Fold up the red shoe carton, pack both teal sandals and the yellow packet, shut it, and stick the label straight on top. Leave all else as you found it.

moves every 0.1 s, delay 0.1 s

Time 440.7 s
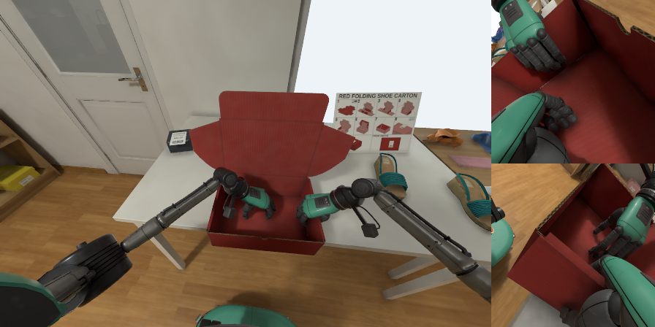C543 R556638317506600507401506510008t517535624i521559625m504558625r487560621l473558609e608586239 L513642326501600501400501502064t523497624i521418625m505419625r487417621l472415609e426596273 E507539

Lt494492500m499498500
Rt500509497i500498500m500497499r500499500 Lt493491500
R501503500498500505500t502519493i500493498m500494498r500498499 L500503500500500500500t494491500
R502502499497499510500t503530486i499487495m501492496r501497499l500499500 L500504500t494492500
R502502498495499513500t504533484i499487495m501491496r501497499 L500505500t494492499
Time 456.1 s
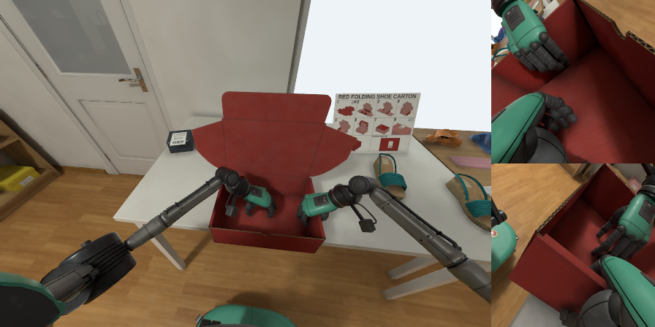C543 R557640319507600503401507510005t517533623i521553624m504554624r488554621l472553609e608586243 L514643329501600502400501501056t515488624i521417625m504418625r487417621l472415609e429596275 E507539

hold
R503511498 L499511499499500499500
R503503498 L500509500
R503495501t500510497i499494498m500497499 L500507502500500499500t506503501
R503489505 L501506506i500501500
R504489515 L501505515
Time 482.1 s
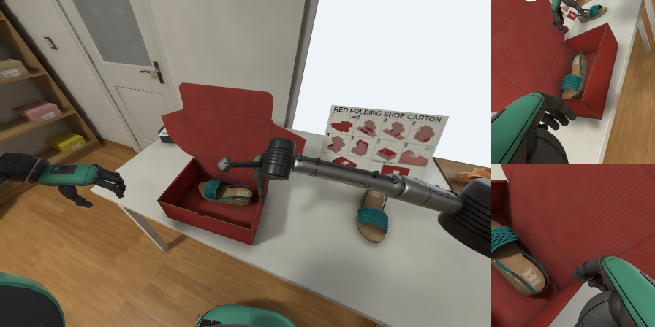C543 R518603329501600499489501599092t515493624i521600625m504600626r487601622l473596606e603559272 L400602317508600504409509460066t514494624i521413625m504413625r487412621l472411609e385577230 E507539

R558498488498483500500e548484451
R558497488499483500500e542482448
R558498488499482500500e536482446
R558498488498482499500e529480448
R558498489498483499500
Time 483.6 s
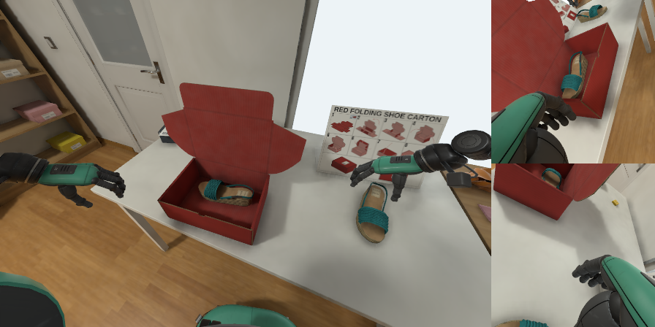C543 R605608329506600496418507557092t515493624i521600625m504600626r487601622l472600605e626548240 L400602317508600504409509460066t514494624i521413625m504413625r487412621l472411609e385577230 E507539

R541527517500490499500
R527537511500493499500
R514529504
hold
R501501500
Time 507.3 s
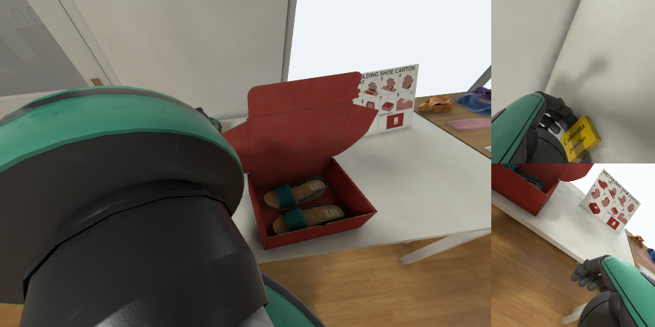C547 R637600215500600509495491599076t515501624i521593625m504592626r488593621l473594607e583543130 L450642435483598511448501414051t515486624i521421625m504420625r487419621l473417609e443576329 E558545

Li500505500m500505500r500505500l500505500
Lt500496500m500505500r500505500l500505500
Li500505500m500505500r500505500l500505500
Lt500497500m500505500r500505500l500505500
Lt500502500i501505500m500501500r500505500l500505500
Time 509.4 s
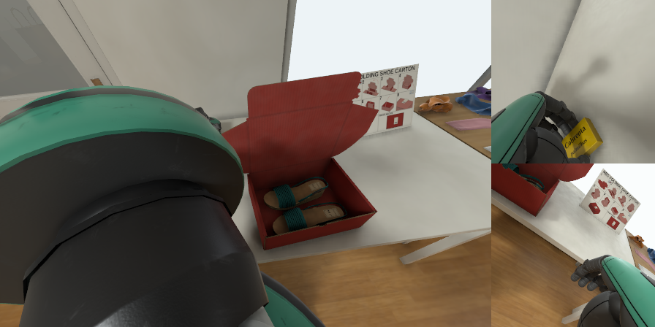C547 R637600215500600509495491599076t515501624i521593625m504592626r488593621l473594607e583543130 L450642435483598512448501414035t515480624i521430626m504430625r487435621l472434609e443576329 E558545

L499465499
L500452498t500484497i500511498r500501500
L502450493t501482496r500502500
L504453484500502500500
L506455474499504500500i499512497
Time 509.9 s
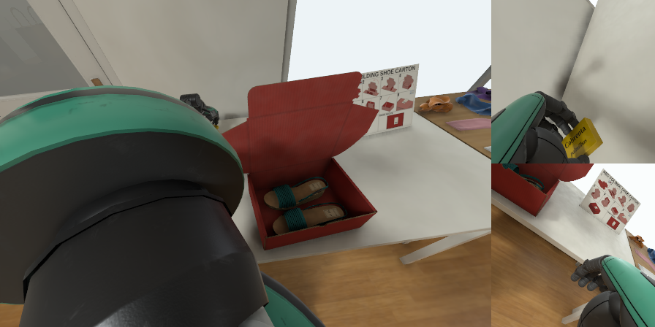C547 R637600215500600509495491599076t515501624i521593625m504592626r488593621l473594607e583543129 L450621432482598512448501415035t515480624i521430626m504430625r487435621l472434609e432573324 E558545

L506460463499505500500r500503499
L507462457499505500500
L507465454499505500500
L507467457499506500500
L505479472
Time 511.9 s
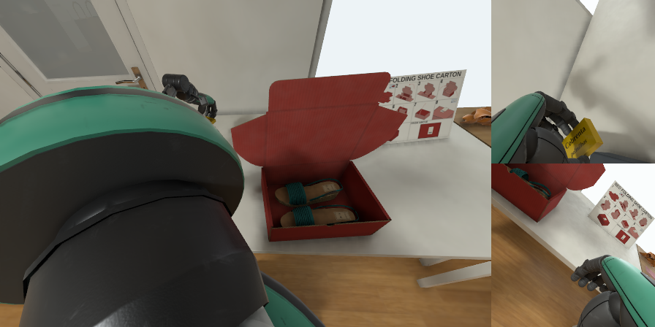C547 R637600215500600509495491599076t515501624i521593625m504592626r488593621l473594607e583543129 L454600409484598513439500421035t515480624i521430626m504430625r488436622l472434609e422577309 E558545

B504465574
B504463579
B505460583
B505459586
B506459587
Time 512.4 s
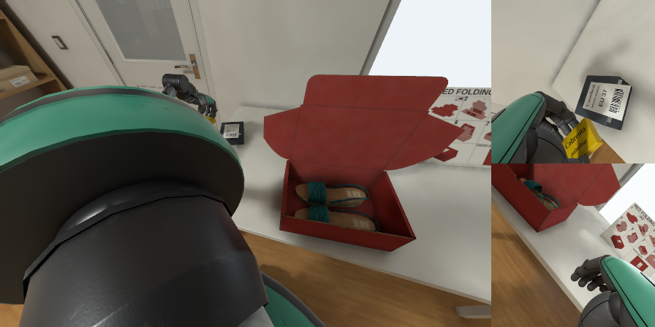C547 R637600215500600509495491599076t515501624i521593625m504592626r488593621l473594607e583543129 L454600409484598513439500421035t515480624i521430626m504430625r488436622l472434609e422577309 E558545

B505458588
B506458588
B505459588
B506460585
B505461582
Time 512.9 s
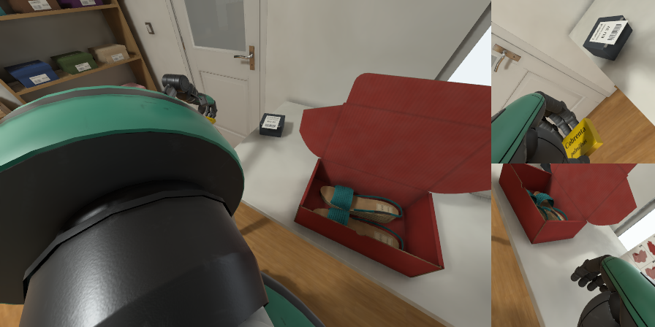C547 R637600215500600509495491599076t515501624i521593625m504592626r488593621l473594607e583543130 L454600409484598513439500421035t515480624i521430626m504430625r488436622l472434609e422577309 E558545

B505462578
B504465574
B503468568
B503471562
B503474554
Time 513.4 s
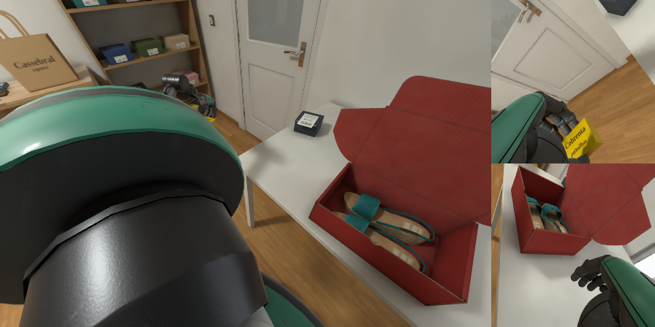C546 R637601215499600509495491599076t515501624i521593625m504592626r488593621l473594607e580543129 L454600409484598513439500421035t515480624i521430626m504430625r488436622l472434609e423577312 E558545

B502478546
B501482538
B501486530
B501490521
B501495511
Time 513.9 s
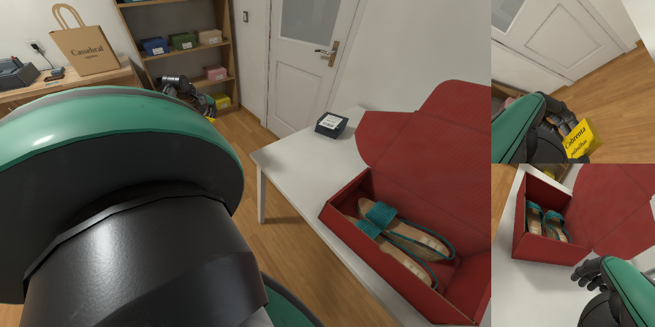C546 R637600215499600509495491599076t515501624i521593625m504592626r488593621l473594607e583543130 L454600409484598513439500421035t515480624i521430626m504430625r488436622l472434609e422577310 E558545

hold
hold
hold
hold
hold
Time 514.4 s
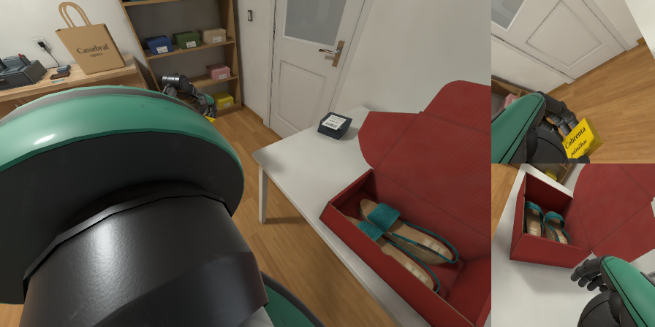C547 R637600215500600509495491599076t515501624i521593625m504592626r488593621l473594607e583543129 L454600409484598513439500421035t515480624i521430626m504430625r488436622l472434609e422577309 E558545

hold
hold
Lt501486497i500508498m501502499r499503499
hold
hold
E498500
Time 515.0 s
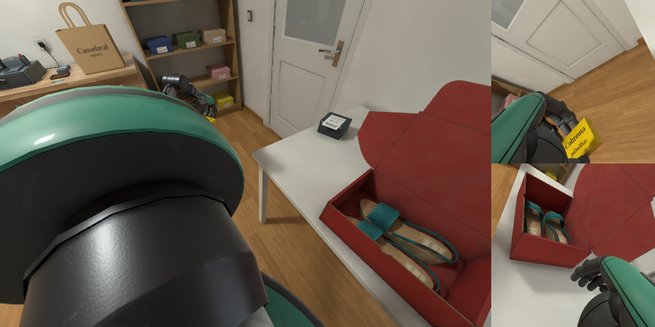C547 R637600215500600509495491599076t515501624i521593625m504592626r488593621l473594607e583543129 L454600409483598513439500421035t516480624i521430626m505430625r487436622l472434609e422577309 E558545

E484499
E457498
E423497
E389497
E364496
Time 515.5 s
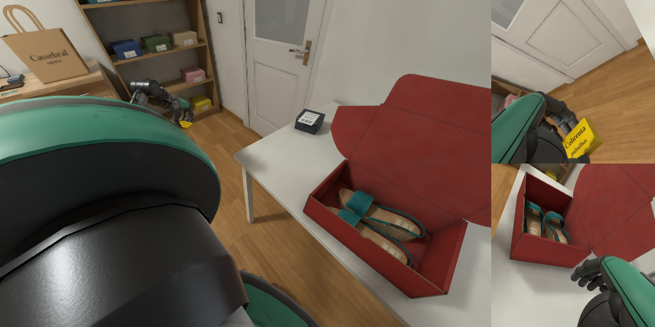C547 R636600248497600509471491595076t515501624i521593625m504592626r488593621l473594607e605543152 L411600392481598508460500408035t516480624i521430626m505430625r486436622l472434609e405577287 E544544

E349496
E347495
E358496
E381497
E415498
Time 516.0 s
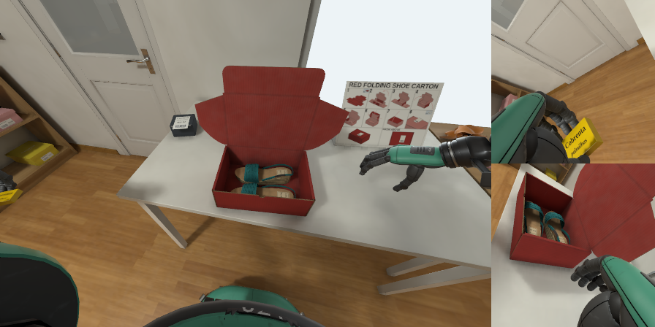C547 R586600333492600505414491551076t515501624i521593625m504592626r488593621l473594607e629543241 L324600287480598493533500406035t516480624i522430626m505430625r486436622l472434609e390577206 E501543

hold
hold
hold
hold
hold
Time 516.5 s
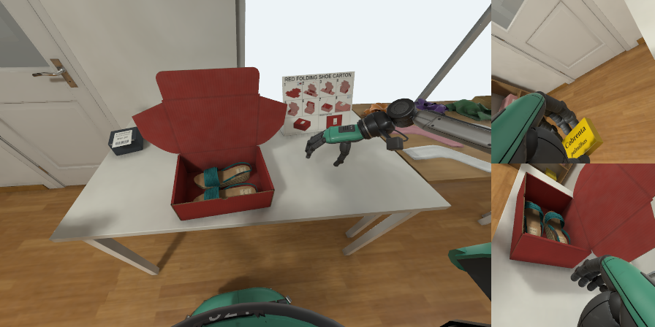C547 R567600346492600503407491536076t515501624i521593625m504592626r488593621l473594607e624543262 L317600256482598490548500412035t516480624i522430626m505430625r486436622l472434609e395577187 E491543

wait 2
L521501512500501500500
L541502524500502500500
L553502530500503500500
L553502530500503500500t500485497i499509498m500503499r501502499
L553503530500503500500t500484497i499510498m500504499
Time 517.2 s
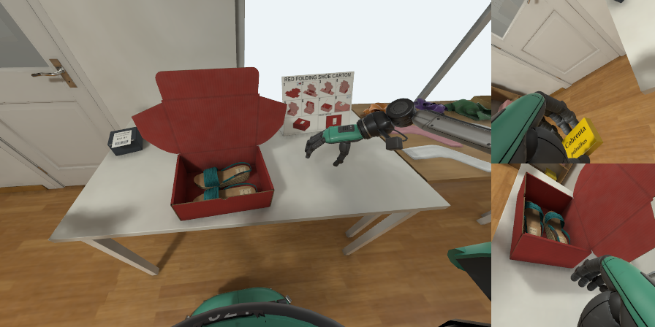C547 R567600346492600503407491536076t515501624i521593625m504592626r488593621l473594607e624543262 L335601267481598491545500411035t515480624i521430626m505430625r487436622l472434609e399581185 E491543

L552503530500503499500t500482496i499511497r501503499
L552503530500503499500e501502502
L552503530500503499500e497500504
L552502530500503500500i500511498
L552502530500503500500
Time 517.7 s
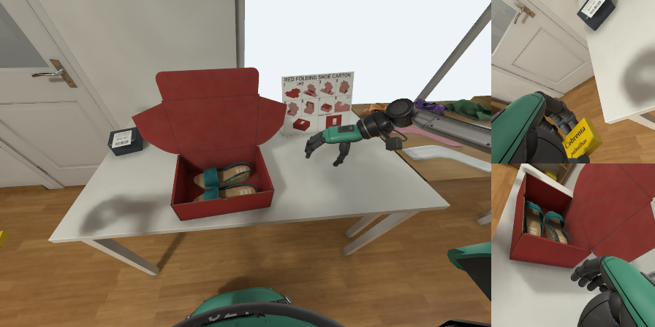C547 R567600346492600503407491536076t515501624i521593625m504592626r488593621l473594607e624543263 L362603282480598491541500409035t515480624i521430625m505430625r487436621l472434609e400582187 E491543

L552502530500503500500
L552503530500503499500
L552502530501504499500
L552502530
L552502529500503500500
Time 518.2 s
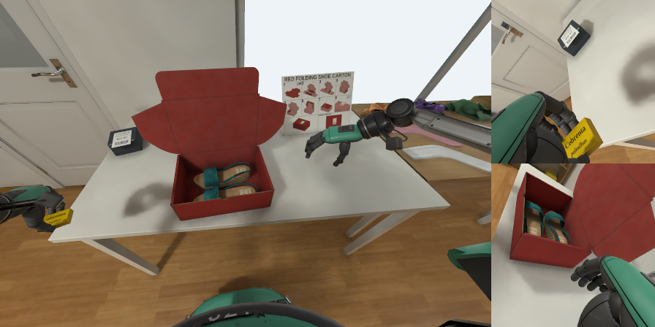C547 R567600346492600503407491536076t515501624i521593625m504592626r488593621l473594607e624543263 L388604298480598492536500407035t515480624i521430626m505430625r487436621l472434609e393582199 E491543

L551502529500503500500
L552503530500503499500
L552503530501503499500
L552503530500503499500
L553503530500504499500
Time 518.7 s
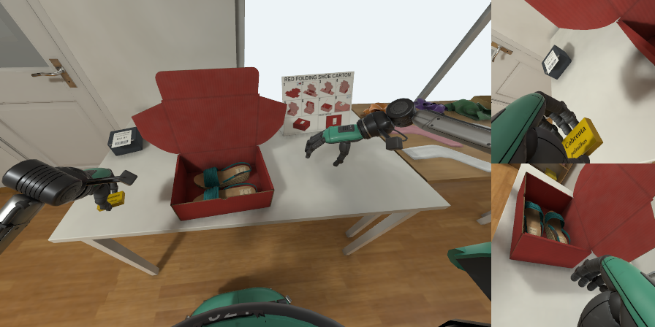C547 R567600346492600503407491536076t515501624i521593625m504592626r488593621l473594607e624543262 L414605313480598493532500405035t515480624i521430626m505430625r487436622l472434609e393586222 E491543

L553503530500504499500
L553503530501504499500
L552503530501503500500
L552503529501503500500
L552502529500503500500
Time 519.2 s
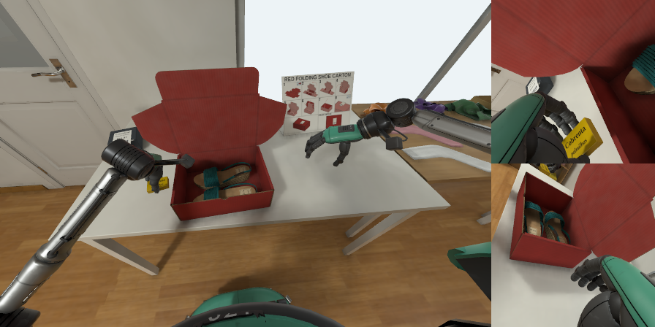C547 R567600346492600503407491536076t515501624i521593625m504592626r488593621l473594607e624543262 L441607328479598494526500403035t515480624i521430626m505430625r487436622l472434609e409593245 E491543

L552502529500503499500
L552502530501503499500
L552503530501503499500
L552503530501503500500
L552503530501503500500
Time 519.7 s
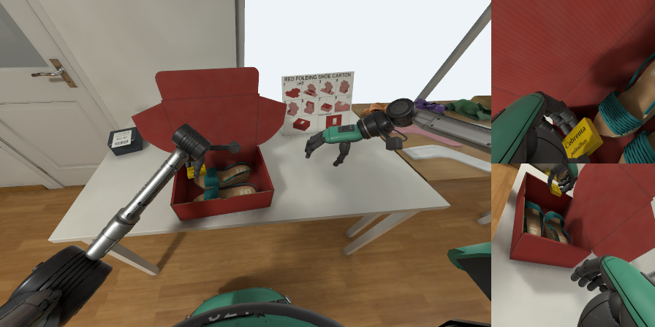C547 R567600346492600503407491536076t515501624i521593625m504592626r488593621l473594607e624543262 L468608343479598495521500402035t515480624i521430626m505430625r487436622l472434609e429592263 E491543

L552503529500503500500e539485527
L548502528500503499500e536483524
L531501518501502499500
L512501507
hold
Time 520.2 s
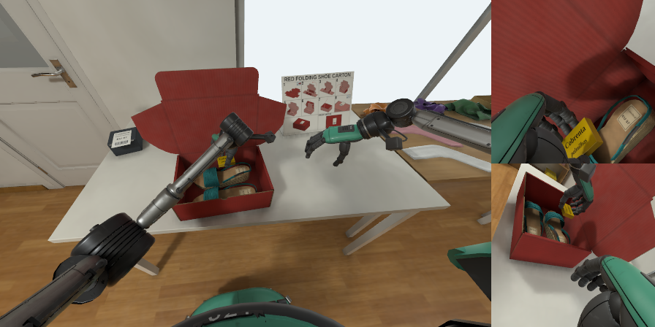C547 R567601346492600503407491536076t515501624i521593625m504592626r488593621l473594607e624543262 L486609354479598496517500402035t515480624i521430626m505430625r487436622l472434609e443586273 E491543

L498500499t500487498i499508498m499502500
hold
hold
hold
L500501500
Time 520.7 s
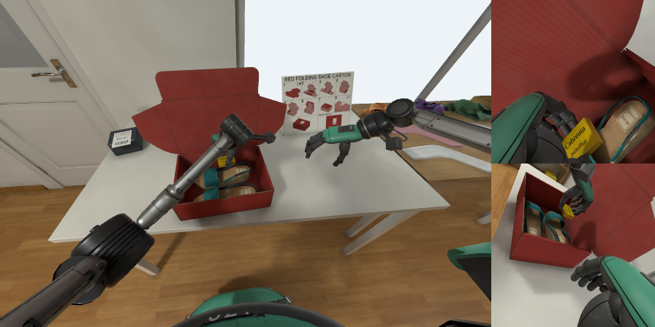C547 R567600346492600503407491536076t515501624i521593625m504592626r488593621l473594607e624543262 L486609354479598497517500402035t515480624i521430626m504430626r487436622l472434609e443586272 E491543

hold
hold
hold
L499513508
L498527515
L498534513t500486497
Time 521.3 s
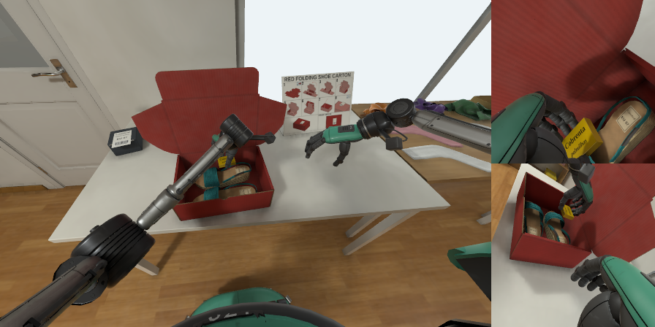C547 R567600346492600503407491536076t515501624i521593625m504592626r488593621l473594607e624543263 L486612356479598496518500402035t515480624i521430626m504430626r487436621l472434609e444586273 E491543

L499533506t500484497i500509498m501503499
L500531502t500482496i500510498
L500528501i500511498
L500522500t500483497i500510498
L500516500t499487497i500508498m500502499
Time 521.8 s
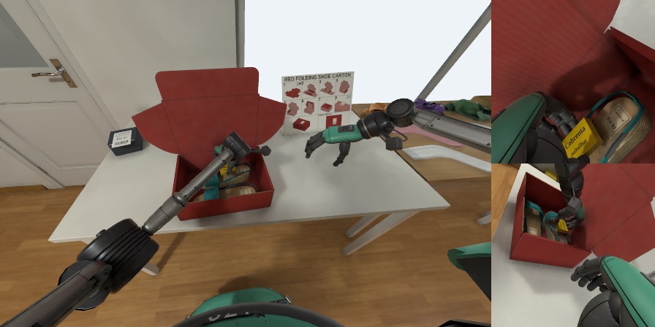C547 R567600346492600503407491536076t515501624i521593625m504592626r488593621l473594607e624543263 L486628359479598496518500402035t515480624i521430626m504430626r487436622l472434609e446589270 E491543

L500509500t499486497
Lt501483497
Lt504481496i500507498
Lt505480496m500503499
Lt506480496i500507499
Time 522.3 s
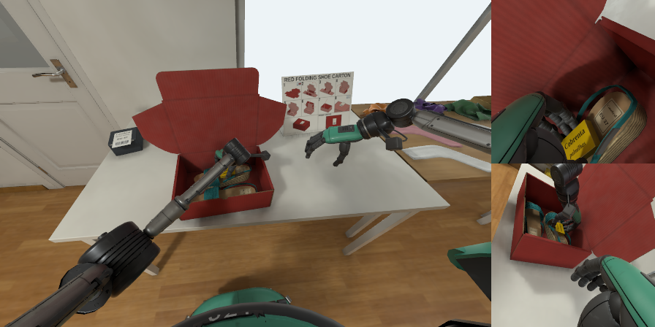C547 R567600346492600503407491536076t515501624i521593625m504592626r488593621l473594607e624543263 L486630359479598497518500402035t511481624i521432625m504430625r487435622l472434609e446589270 E491543

Lt503490499i500504500m500501500r500502499
L499503501t500501500i500501500m500499500r500501500
Li500499500r500499500l500499500
L500502501t500501500i500498500m500498500r500498500l500498500
L500497501t500501500i500496500m500497500r500496500l500497500
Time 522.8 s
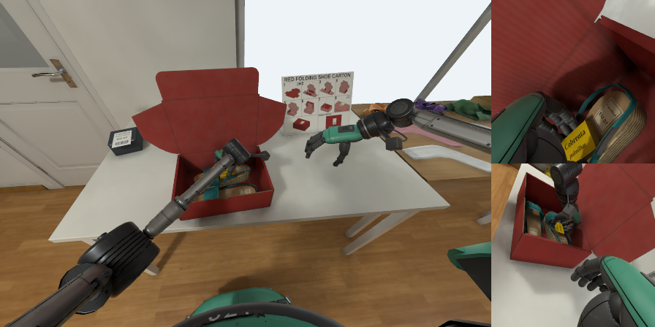C547 R567600346492600503407491536076t515501624i521593625m504592626r488593621l473594607e624543263 L486631359479598497518500402038t511484624i520433625m504430625r487435622l472433609e446589270 E491543

L500490500t500502500i500495500m500497500r500496500l500496500
L500479501t502507500i501486500m500491500r500489500l500488500
L500467501t503506500i501483500m500491500r500485500l500485500
L497459496t503503500i500490500e493492507
L492456487t502499500i500498500m500497500e487495504
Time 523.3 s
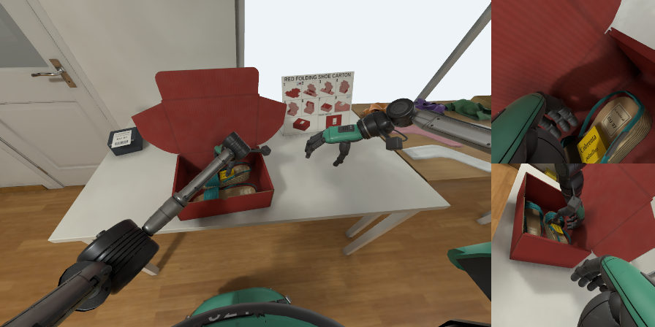C547 R567600346492600503407491536076t515501624i521593625m504592626r488593621l473594607e624543262 L486621359480598497518500402057t513490624i521417625m504420625r487421622l472419609e444587271 E491543

L485458477l500498500
L479461467t501499500
L481471469
L489486482
hold
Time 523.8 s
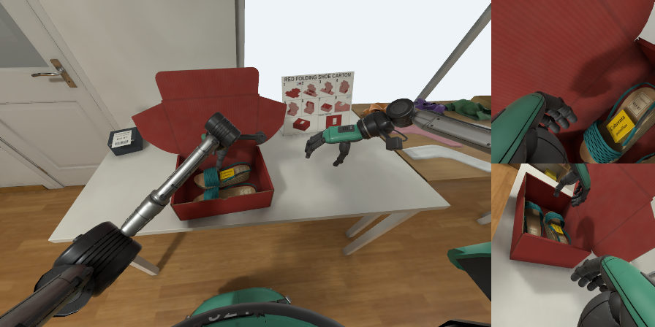C547 R567600346492600503407491536076t515501624i521593625m504592626r488593621l473594607e625543263 L478603347480598498517501402056t515489624i521418625m504418625r487417622l472415609e436589269 E491543

L500500500
hold
hold
hold
hold
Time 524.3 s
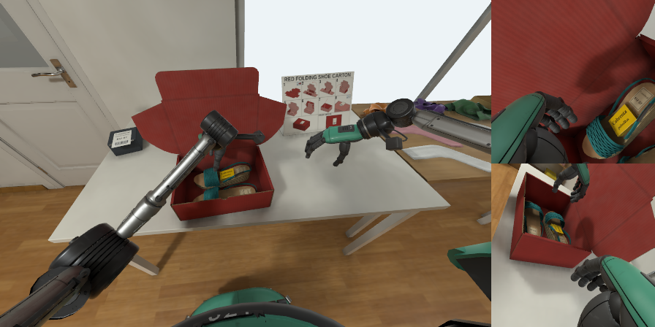C547 R567600346492600503407491536076t515501624i521593625m504592626r488593621l473594607e624543263 L478603346479598497517500402056t515489624i521418625m504418625r487417622l472415609e436589269 E491543

L500499499
hold
hold
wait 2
Re500506498
hold
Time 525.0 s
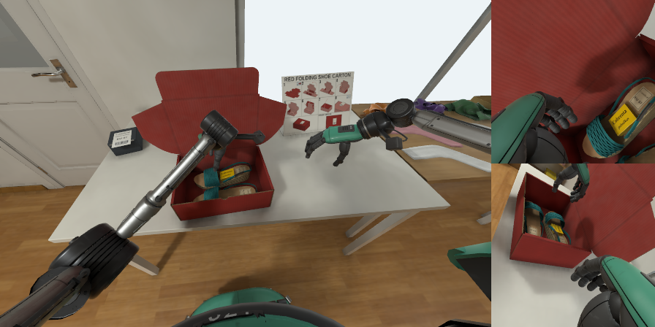C547 R567600346492600504407491536076t515501624i521593625m504592626r488593621l473594607e624543262 L478602346479598497517500402056t515489624i521418625m504418625r487417622l472415609e436589269 E491543

Re499511499 L500500500
Re499512498
R500501499e499514497
Re498514499
Re497517499
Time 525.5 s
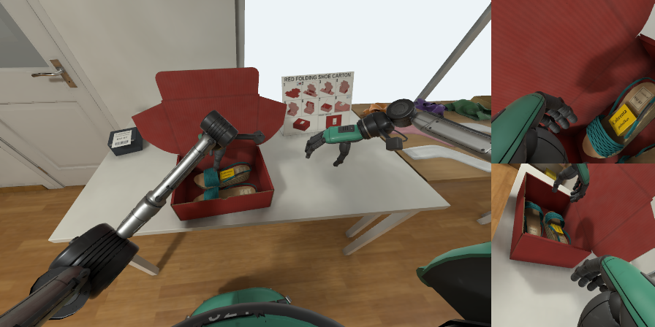C547 R567600346492600503407491535076t515501624i521593625m504592626r488593621l473594607e624549261 L478603346479598497518500402056t515489624i521418625m504418625r487417622l472415609e436589269 E491543

Re496520498
Re495523497
Re492528498
R500500500e489532499
Re485536499
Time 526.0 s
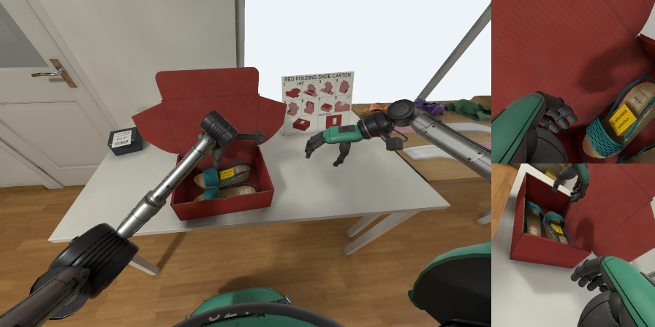C547 R567600346492600503407491535076t515501624i521593625m504592626r488593621l473594607e622559261 L478603346479598497517500402056t515489624i521418625m504418625r487417622l472415609e436589269 E491543

Re482537501
R500500499e478537502
Re474537504
R500500500500500500500e471535506
R499500500e469532508
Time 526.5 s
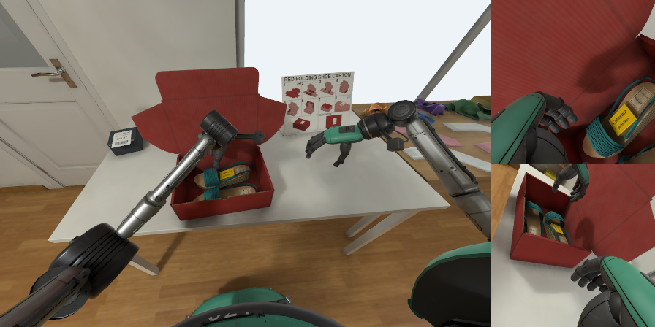C547 R568600346491600504407491536076t515501624i521593625m504592626r488593621l473594607e609581261 L478602346479598497517500402056t515489624i521418625m504418625r487417622l472415609e436589269 E491543

Re477521506
hold
hold
hold
R498497503495504504500t500504500i500497500m500497500r500496500l500492502 L498500496500508499500t500496500i500503500m500503500r500503500l500503500e486499497
